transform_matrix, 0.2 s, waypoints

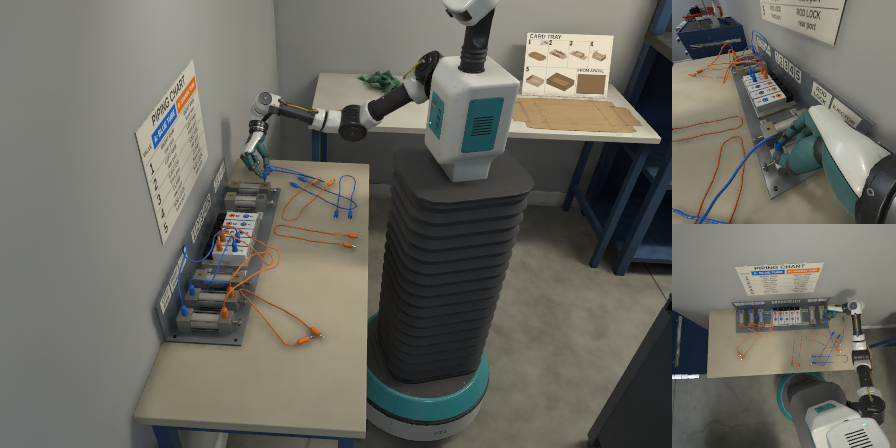R 538 -261 953, -33 52 -79, 85 53 1, 3, tips 16 34 124, 16 58 125, 7 45 62, -10 43 56, -22 42 51. Base. Camera 615 1191 1864, -17 -77 -61, -98 21 2
matrix: -0.424 0.845 -0.325 0.538 0.665 0.534 0.522 -0.261 0.615 0.005 -0.789 0.953; gripper: 0.003; thumb: 0.016 0.034 0.124; index: 0.016 0.058 0.125; middle: 0.007 0.045 0.062; ring: -0.010 0.043 0.056; little: -0.022 0.042 0.051
base: 0.000 0.000 0.000

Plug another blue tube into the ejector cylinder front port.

matrix: -0.415 0.846 -0.336 0.540 0.639 0.534 0.554 -0.260 0.648 0.015 -0.762 0.951; gripper: 0.000; thumb: 0.017 0.045 0.121; index: 0.017 0.048 0.122; middle: 0.007 0.046 0.062; little: -0.021 0.041 0.051
